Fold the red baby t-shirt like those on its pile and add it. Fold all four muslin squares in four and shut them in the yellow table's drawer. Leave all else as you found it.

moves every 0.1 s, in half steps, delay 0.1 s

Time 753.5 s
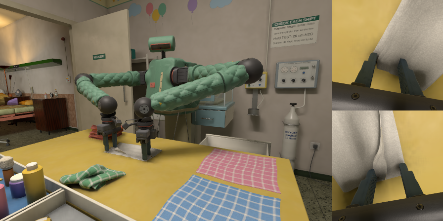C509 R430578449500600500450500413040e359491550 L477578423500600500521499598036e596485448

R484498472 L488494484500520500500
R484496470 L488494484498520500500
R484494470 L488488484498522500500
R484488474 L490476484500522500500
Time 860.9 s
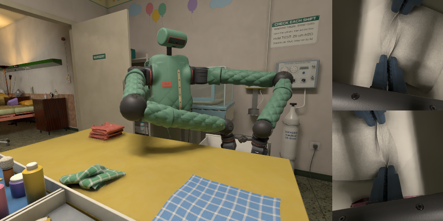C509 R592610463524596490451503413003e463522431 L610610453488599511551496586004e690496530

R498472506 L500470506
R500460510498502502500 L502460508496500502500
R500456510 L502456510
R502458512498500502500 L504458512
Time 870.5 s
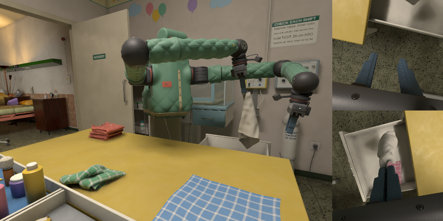C509 R598512459515598491449500414002e469467428 L635555428485599509551499586035e694476537

hold
hold
hold
R498488492502496500500
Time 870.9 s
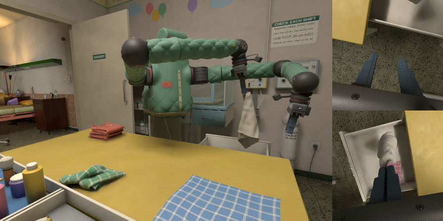C509 R598512459515598491449500414002e469467428 L635555428485599509551499586035e694476537

R502478482502492502500
R504466468502486502500
R506460460500482500500
R503460454500478500500
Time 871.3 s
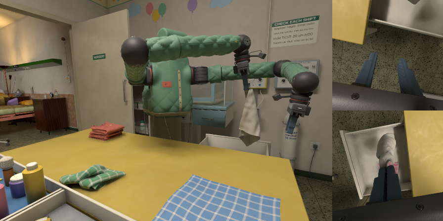C509 R599508454515599493456500410002e469466428 L635555428485599509551499586035e694476537

R503462452500478502500
R503464448500476502500
R503466448500476502500e510496502
R501472444500474502500e512498502
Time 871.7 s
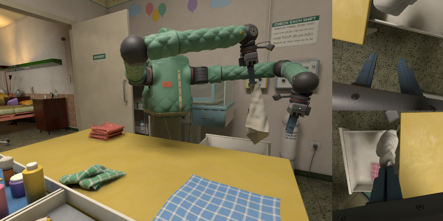C509 R600501443514599496472500404002e468465428 L635555428485599509551499586035e694476537

R501478444500474502500e514504502
R499484442500472502500
R499486440500472502500
R497490438500472502500
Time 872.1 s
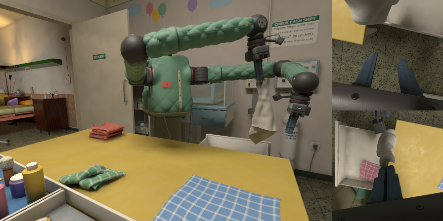C509 R600497431513599499491501400002e468464428 L635555428485599509551499586035e694476537

R495492438500470504500
R495492440498470504500
R495492442498472502500e522502504
R493492440498470502500
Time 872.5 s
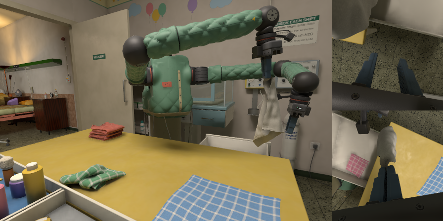C509 R600496417510599502512501401002e470465428 L635555428485599509551499586035e694476537

R491494442498470502500
R485504450498472502500
R476516464500476500500
R468530486500484500500
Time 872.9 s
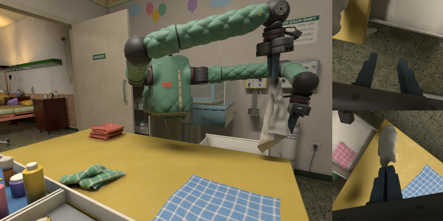C509 R598496406508600503532501405002e472465428 L635555428485599509551499586035e694476537

R464542502500492500500
R462548514500496500500e476532492
R460546518500498500500
R458544518500498498500
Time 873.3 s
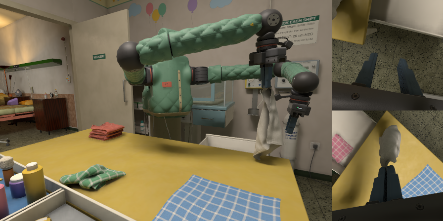C509 R591506406508600504538501407002e465470427 L635555428485599509551499586035e694476537

R458544520
R456540521502500496500
R456538523
R454538525502500496500
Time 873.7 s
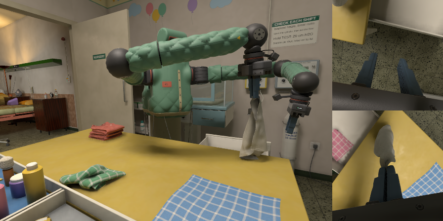C509 R583515410510599504538500408002e454477425 L635555428485599509551499586035e694476537

R456538525502500496500
R456538525502500496500e460530498
R456538527502500498500 L498496502
R458538524502500498500
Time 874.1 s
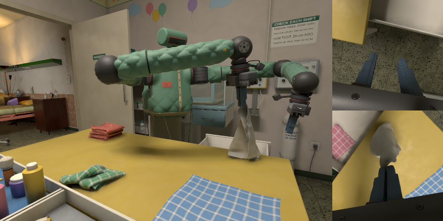C509 R574524414512599505538500408002e443483425 L635555428485599509551499586035e694476537

R456542527502502498500
R458540524502502498500
R458540524502502498500
R458540526
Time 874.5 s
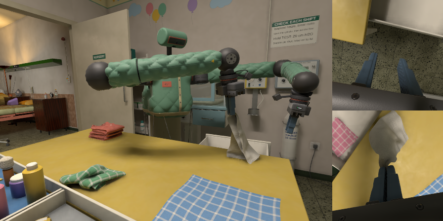C509 R566533419514599506537501407002e433489426 L635555428485599509551499586035e694476537

R456540527500502498500
R456540527500504498500
R456538525
R456540527502504500500e462528510
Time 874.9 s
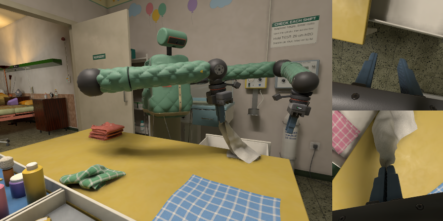C509 R557542425515599506535500406002e424495428 L635555428485599509551499586035e694476537

R456538527502504498500e464520510
R456538527500504498500e458526512
R454538527500504498500e462534514
R454536527e460528514
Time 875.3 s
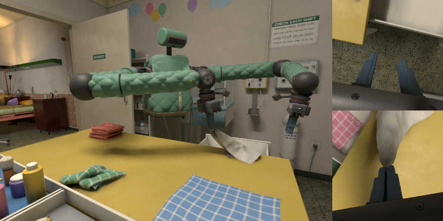C509 R548551430517598506533500405002e414499430 L635555428485599509551499586035e694476537

R456534527502504498500
R454538529
R454536527500504498500
R454534527500506498500
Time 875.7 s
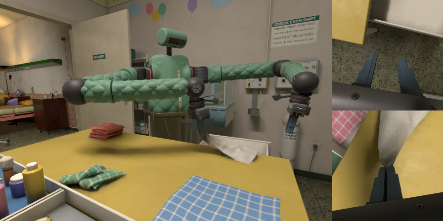C509 R539559435518598506530501405002e404504434 L635555428485599509551499586035e694476537

R454534527
R460528524500504498500
R464526522500504498500
R474518516
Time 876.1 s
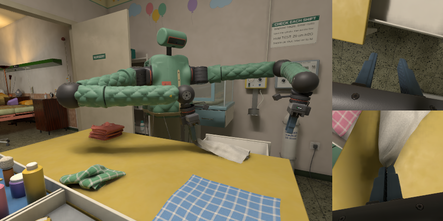C509 R531566440520598506527500404002e395508438 L635555428485599509551499586035e694476537

R482510510502502500500
R490504506
hold
hold
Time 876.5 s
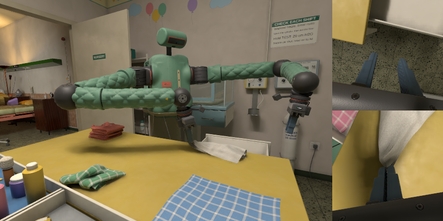C509 R528568442520598506525501403002e391510441 L635555428485599509551499586035e694476537

hold
L480496498
L460496494498502498500e484496460
L436498489498504496500e477494446
L418500483498504496497e473496438
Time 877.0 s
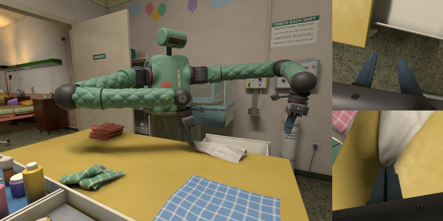C509 R528568442520598506525501403002e391510441 L631555427486599509551499586035e693476535

L410502481496504496500e467498430
L412504483496506496500
L412504483496506496500
L412508485496506496500
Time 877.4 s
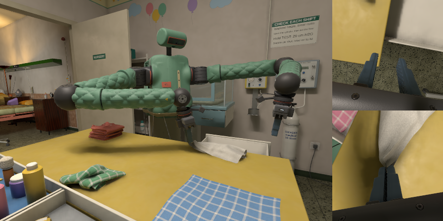C509 R528568442520598506525501403002e391510441 L614556424489599507554500584032e687474524

L410510485496506496500e457502427
L410510485496506496500e451500423
L414514483496506494500e451504427
L414522485496508494497e447510427
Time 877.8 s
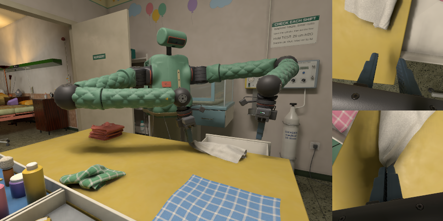C509 R528568442520598506525501403002e391510441 L596558420493600505557500582032e680474511

Re504502498 L418530485496508494500e445514429
L422532485494508494500e445518431
L430532489494506494500e449518439
L442530493496506496500e455522449
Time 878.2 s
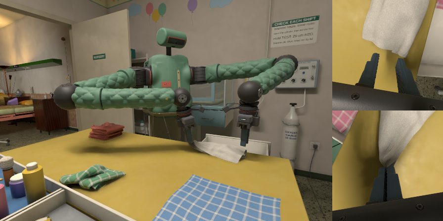C509 R528568442520598506525501403002e391509440 L579564416497600503562500578029e670475497

L458520494498504498500e464518460
L472512496498502498500
L486504498
hold
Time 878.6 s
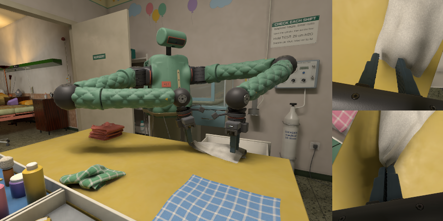C509 R528569442520598506525501403002e391510440 L569570415500600501564499577029e664477490

hold
L500498504
hold
hold
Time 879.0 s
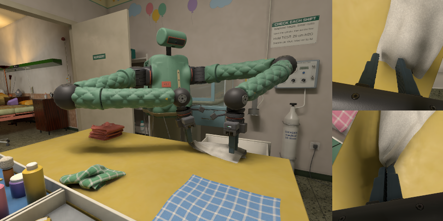C509 R528568442520598506525501403002e391510440 L568570415500600500564500576029e663477490

L502498502
hold
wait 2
L500508502
L502518502
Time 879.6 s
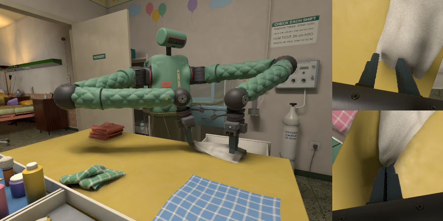C509 R528568442520598506525501403002e391510440 L569570415500600500564500576029e663477490

L502522502
L502522502498502500500
L502524502
L502522502
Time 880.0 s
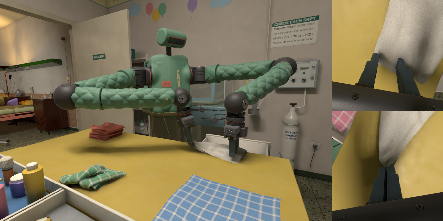C509 R528568442520598506525501403002e391510440 L569575414500600500565500576029e663480490

hold
L500502502
hold
L500498502
hold
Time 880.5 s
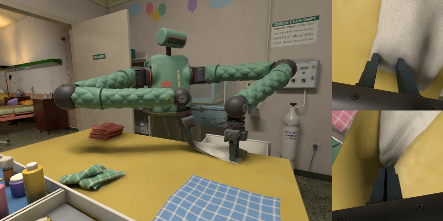C509 R528568442520598506525501403002e391510440 L569578414500600500565500576029e663482489

hold
L500500502
L500502502
L500502502
L500502502500500500493
L500502502
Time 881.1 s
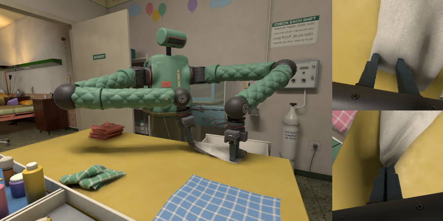C509 R528568442520598506525501403002e391510440 L570579414500600500565500576029e663482489

L498504502
hold
L500502502500500500495
hold
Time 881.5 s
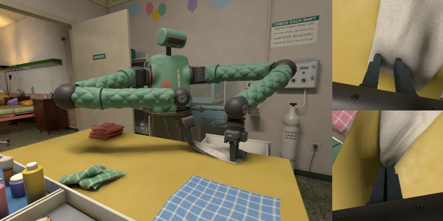C509 R528568442520598506525501403002e391510440 L569579414500600500565500576018e663482489

L500502502500500500494
hold
L498504502498500500493
L500504502498500500493
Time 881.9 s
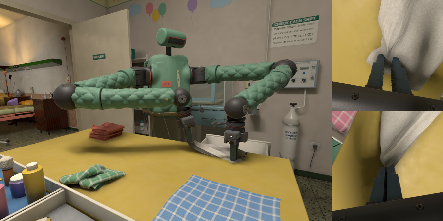C509 R528568442520598506525501403002e391510440 L569579414500600500565500576006e663483489

L500502504
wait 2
L500504504
hold
L500502504
hold
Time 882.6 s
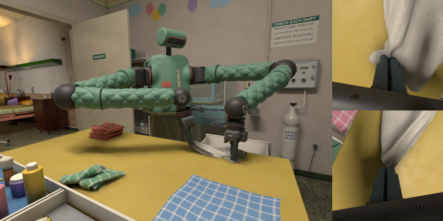C509 R528568442520598506525501403002e391510440 L569579414500600499565501576003e663483489

hold
L500504502
hold
hold
L500502504
hold
hold
L500504502
hold
L500502502
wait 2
L500504504500500500495
hold
L500502504
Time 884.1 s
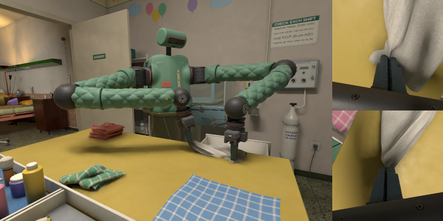C509 R528568442520598506525501403002e391510440 L569579414500600500565500576002e663483489

hold
hold
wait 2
R498492500498506502500 L500492502500498500500
R496486498498514504500 L498478500500496500500
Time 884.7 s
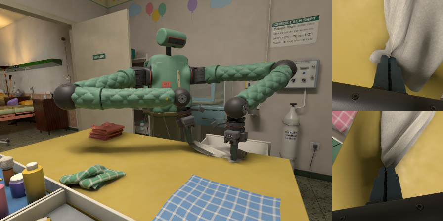C509 R527568442520598506525501403002e391510440 L569579414500600500565500576001e663483489

R494478496498522506500 L496458496500496500500
R492470494498528508500 L494442494500494500500
R490464490498532508500 L494434492500492500500e488472490
R488460488498532508500e510476492 L494432490502492500500
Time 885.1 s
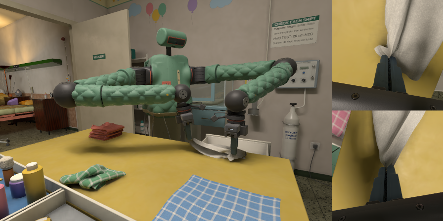C509 R526564440516599502508500400002e392507440 L569570413500600500562500578001e663480490

R488456486498530508500 L492434488502492500500
R488450484500530508500 L490434486502490502500
R486450484502530506500 L490438486502490502500
R486444480500528506500 L490436484502490504500
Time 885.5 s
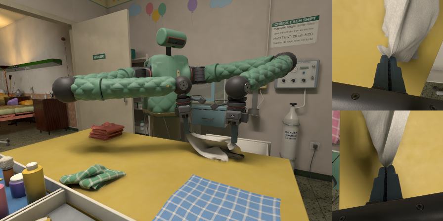C509 R524555437510599498485500401002e392501438 L567557410499600501557500582001e662473489

R484442480500528506500 L488436482502490504500
R484442480502526506500 L488436480502492504500
R484442478502522504500 L488436480502494502500e478478482
R484442478500518504500 L488438478500496502500
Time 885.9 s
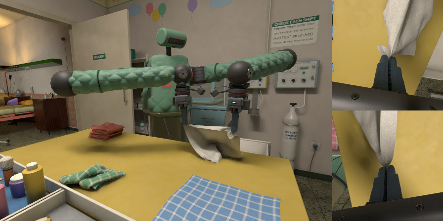C509 R520543432506600498467500406002e392495438 L565544406496600503552500586001e660469488

R482438478500516502500 L488436478
R482442480500514500500 L488438478
R484442478500512500500e492472502 L488438476
R484440478500510500500 L486440476e468478476
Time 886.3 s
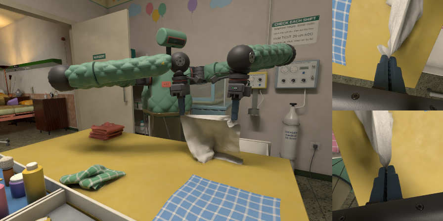C509 R517531427505600497456500410002e390489439 L562532401495600503550500586001e657463486

R484438478500510500500 L488440476
R482440478500508500500 L488440474
R484450480500506500500 L490452478
R488456484 L490456480
